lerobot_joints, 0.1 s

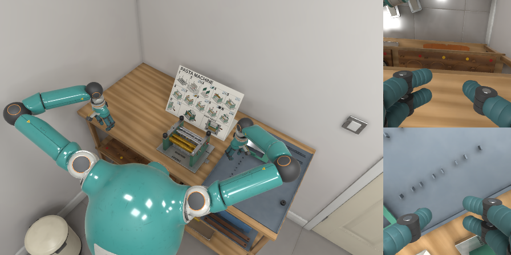R joints 131 86 -125 113 -70 68 86, 419 -329 135, 1 0 -100, -70 72 -1, 31, tips 0 -24 145, 12 24 146, -12 24 147. L joints 127 103 -103 128 -69 86 120, 332 330 200, 0 -1 -100, 29 96 -1, 31, tips 0 25 146, 12 -23 146, -12 -23 147. Torso joints 470. Base. Camera -371 -264 1249, 62 13 -78, 29 -96 6
{"right_j1.pos": 130.9, "right_j2.pos": 86.3, "right_j3.pos": -124.8, "right_j4.pos": 113.2, "right_j5.pos": -70.4, "right_j6.pos": 67.9, "right_j7.pos": 86.1, "right_grip.pos": 25, "right_thumb_x.pos": 0.0, "right_thumb_y.pos": -24.4, "right_thumb_z.pos": 145.4, "right_index_x.pos": 11.5, "right_index_y.pos": 23.8, "right_index_z.pos": 146.3, "right_middle_x.pos": -11.5, "right_middle_y.pos": 23.7, "right_middle_z.pos": 146.7, "left_j1.pos": 126.8, "left_j2.pos": 103.0, "left_j3.pos": -102.7, "left_j4.pos": 128.2, "left_j5.pos": -68.6, "left_j6.pos": 86.2, "left_j7.pos": 120.3, "left_grip.pos": 24, "left_thumb_x.pos": 0.0, "left_thumb_y.pos": 24.6, "left_thumb_z.pos": 145.5, "left_index_x.pos": 11.5, "left_index_y.pos": -23.1, "left_index_z.pos": 146.4, "left_middle_x.pos": -11.5, "left_middle_y.pos": -23.3, "left_middle_z.pos": 146.6, "t1.pos": 469.9, "forward.pos": 0.0, "left.pos": 0.0, "turn_left.pos": 0.0}

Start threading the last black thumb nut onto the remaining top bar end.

{"right_j1.pos": 126.4, "right_j2.pos": 95.2, "right_j3.pos": -122.6, "right_j4.pos": 114.4, "right_j5.pos": -75.0, "right_j6.pos": 70.5, "right_j7.pos": 70.7, "right_grip.pos": 25, "right_thumb_x.pos": 0.0, "right_thumb_y.pos": -24.2, "right_thumb_z.pos": 145.4, "right_index_x.pos": 11.5, "right_index_y.pos": 23.6, "right_index_z.pos": 146.3, "right_middle_x.pos": -11.5, "right_middle_y.pos": 23.8, "right_middle_z.pos": 146.7, "left_j1.pos": 126.8, "left_j2.pos": 102.9, "left_j3.pos": -102.8, "left_j4.pos": 128.2, "left_j5.pos": -68.6, "left_j6.pos": 86.2, "left_j7.pos": 120.3, "left_grip.pos": 24, "left_thumb_x.pos": 0.0, "left_thumb_y.pos": 24.0, "left_thumb_z.pos": 145.8, "left_index_x.pos": 11.5, "left_index_y.pos": -22.4, "left_index_z.pos": 146.3, "left_middle_x.pos": -11.5, "left_middle_y.pos": -23.6, "left_middle_z.pos": 146.6, "t1.pos": 470.1, "forward.pos": 0.0, "left.pos": 0.0, "turn_left.pos": 0.0}
